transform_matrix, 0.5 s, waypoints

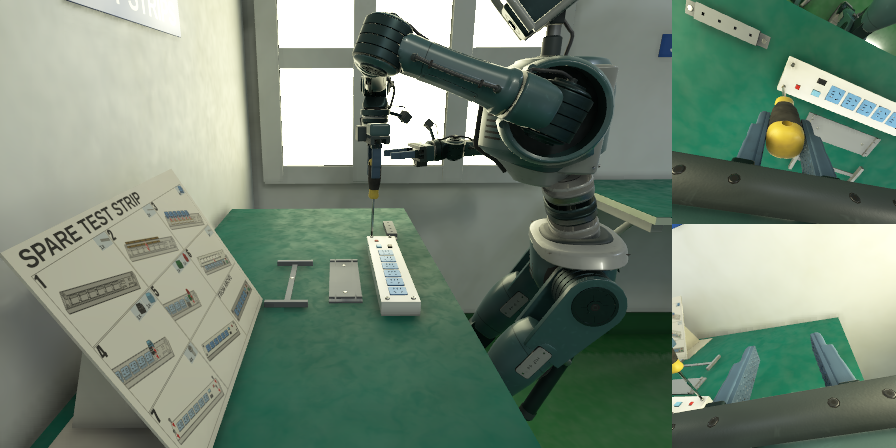R 397 -295 204, 90 44 -6, 44 -90 -2, 58. L 399 -7 202, 0 1 -100, -41 91 1, 32. Base. Camera 208 1062 402, 25 -92 -30, -97 -26 0
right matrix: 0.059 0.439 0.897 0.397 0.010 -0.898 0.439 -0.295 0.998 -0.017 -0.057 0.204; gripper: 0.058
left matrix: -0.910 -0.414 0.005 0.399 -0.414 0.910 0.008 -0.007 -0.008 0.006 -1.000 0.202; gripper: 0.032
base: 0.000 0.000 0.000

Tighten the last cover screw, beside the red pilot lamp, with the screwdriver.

right matrix: 0.059 0.439 0.897 0.397 0.010 -0.898 0.439 -0.294 0.998 -0.017 -0.057 0.205
left matrix: -0.835 0.550 0.002 0.399 0.550 0.835 0.006 -0.005 0.002 0.006 -1.000 0.202; gripper: 0.000
